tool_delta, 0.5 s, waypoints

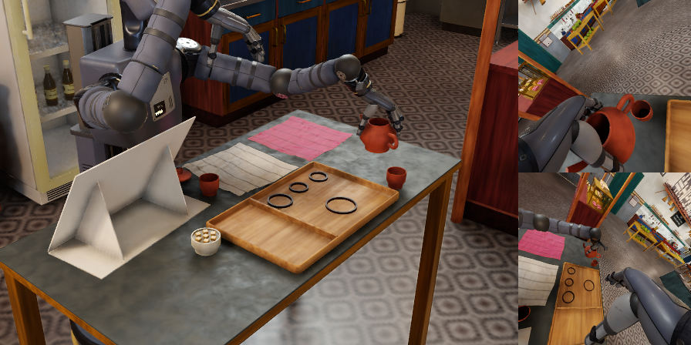R -59 469 1484, 4 100 2, 93 -5 37, 96, tips 15 -12 123, 21 106 124, 4 106 125, -13 107 122, -28 104 102. L 358 767 1732, 1 100 0, -100 1 -7, 96, tips 14 13 122, 21 -101 125, 5 -102 125, -12 -98 122, -28 -95 107. Base. Camera 1710, 0 46 89, 100 0 0

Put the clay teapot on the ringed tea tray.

R500500500t500500500 L545531492500501542488t500478503i499520503m500510501r500503501l500500500 B500500500
